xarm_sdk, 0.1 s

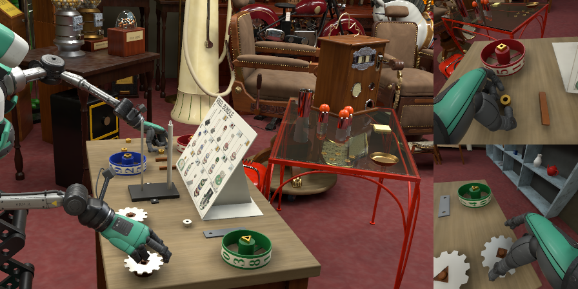R 471 -547 63, 34 36 -87, 77 -64 4, 96, tips 15 -10 123, 24 102 125, 6 104 125, -10 40 66, -21 39 60. L 650 216 9, 21 -42 -89, -90 -44 -1, 21, tips 17 -22 107, 17 -72 108, 6 -44 74, -10 -40 66, -21 -39 60. Base. Camera 308 -1595 736, 28 89 -35, 96 -28 5
right.set_servo_cartesian([470.8, -546.9, 62.8, 177.4, -29.7, 51.7])
right.set_gripper_position(850)
right.move_thumb(15.2, -10.3, 123.2)
right.move_index(23.8, 102.3, 125.5)
right.move_middle(6.0, 103.9, 125.3)
right.move_ring(-10.2, 39.8, 66.1)
right.move_little(-21.3, 39.1, 60.1)
left.set_servo_cartesian([650.0, 216.2, 8.6, -179.7, -27.7, -64.1])
left.set_gripper_position(189)
left.move_thumb(16.7, -21.8, 106.5)
left.move_index(16.6, -72.5, 107.7)
left.move_middle(6.0, -43.8, 74.3)
left.move_ring(-9.9, -40.2, 66.3)
left.move_little(-21.0, -39.3, 59.8)
base.move(0.0, 0.0, 0.0)

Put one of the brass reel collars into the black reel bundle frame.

right.set_servo_cartesian([470.8, -547.0, 62.8, 177.4, -29.7, 51.7])
right.move_thumb(15.1, -11.0, 123.1)
right.move_index(23.9, 104.1, 125.5)
right.move_middle(6.0, 103.7, 125.3)
right.move_ring(-10.3, 39.9, 66.0)
right.move_little(-21.0, 39.1, 59.9)
left.set_servo_cartesian([649.4, 216.8, -0.8, -179.6, -27.7, -64.1])
left.set_gripper_position(194)
left.move_thumb(15.7, -19.8, 106.5)
left.move_index(16.6, -71.5, 107.7)
left.move_middle(6.0, -42.8, 74.5)
left.move_ring(-9.9, -40.2, 65.4)
left.move_little(-20.9, -39.3, 58.9)
